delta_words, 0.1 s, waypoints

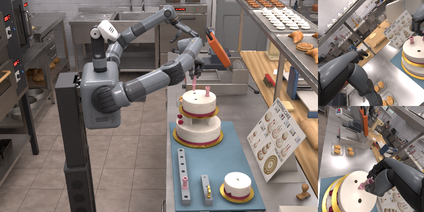R 183 748 1863, -1 100 -1, 70 1 72, 15, tips 17 28 124, 25 60 125, 6 59 124, -14 43 57. L 148 656 2156, 0 100 0, -99 0 15, 96, tips 17 37 106, 32 -130 106, 6 -131 107, -20 -130 104. Base. Camera 1138, -1 45 89, 100 2 0

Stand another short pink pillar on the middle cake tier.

R right 6 down 20 away 33 ccw 1 tipright 1 close 14t501512497i499494498m500494497r500499500 L right 0 tipnear 1t500500500i500500501m500500501r500500500 B500500500
